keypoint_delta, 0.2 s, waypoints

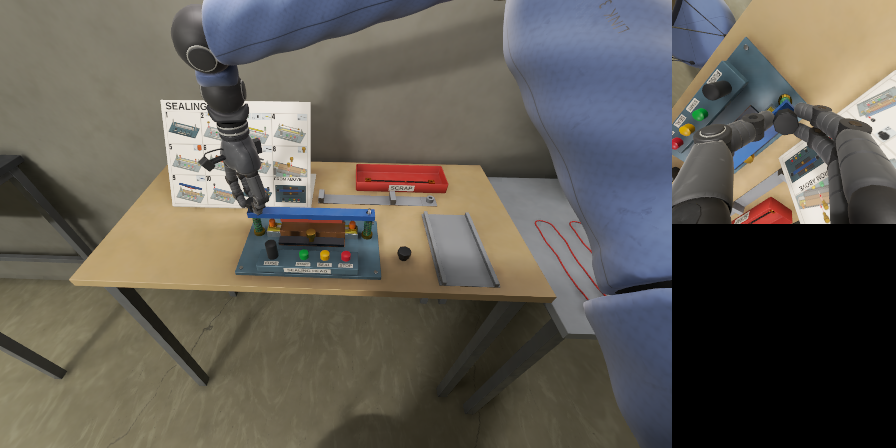R -206 454 552, 0 100 0, -65 0 76, 24, tips 0 -24 177, 15 23 178, -15 23 178. Base. Head -4 43. Camera 573, 0 69 72, 100 0 0

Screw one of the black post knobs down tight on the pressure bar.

R500500502508500502492500498t500497500i500503500m500503500 B500500501
